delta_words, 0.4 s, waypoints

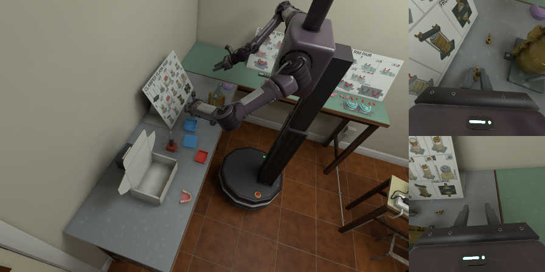R 147 881 1294, -74 64 19, 25 0 97, 38. L 15 1011 1019, 1 70 71, 100 0 -1, 15. Base. Camera 1039, 7 78 62, 100 -8 0

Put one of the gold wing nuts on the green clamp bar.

R right 0 L right 73 up 123 near 22 cw 9 close 15 B500500500
